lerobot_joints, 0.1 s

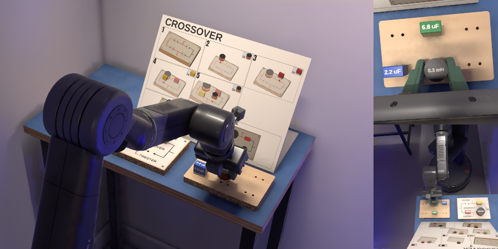R joints -40 32 82 0 39 -1, 559 328 57, 34 28 -90, 64 -77 1, 31. Torso joints 334. Base. Camera 88 -515 935, 31 73 -61, 93 -36 5
{"j1.pos": -39.6, "j2.pos": 32.3, "j3.pos": 82.3, "j4.pos": -0.1, "j5.pos": 39.2, "j6.pos": -0.5, "grip.pos": 28, "t1.pos": 333.9, "forward.pos": 0.0, "left.pos": 0.0, "turn_left.pos": 0.0}

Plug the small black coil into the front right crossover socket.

{"j1.pos": -40.9, "j2.pos": 30.2, "j3.pos": 80.1, "j4.pos": -0.9, "j5.pos": 43.6, "j6.pos": 1.3, "grip.pos": 19, "t1.pos": 333.8, "forward.pos": -0.2, "left.pos": 0.0, "turn_left.pos": 0.0}
